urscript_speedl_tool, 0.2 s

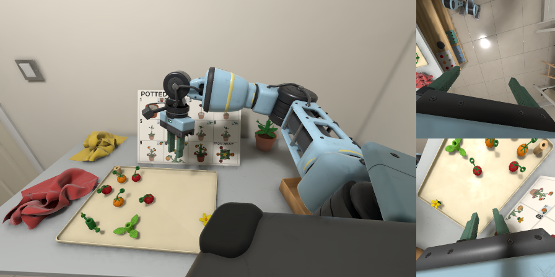R -106 325 445, -12 98 -13, -72 0 70, 32. L -414 52 -243, 0 100 0, -50 0 -87, 110. Base. Head -60 32. Camera 464, 0 53 85, 100 0 0

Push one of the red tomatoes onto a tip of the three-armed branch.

speedl(in_tool([0.200, 0.112, 0.076, 0.10, -0.31, -0.64]), a=5) # right
rq_move(180) # right
speedl(in_tool([0.000, 0.000, 0.000, 0.00, 0.00, 0.00]), a=5) # left
rq_move(0) # left
set_base([0.000, 0.000, 0.00])
set_head([0.00, 0.00])
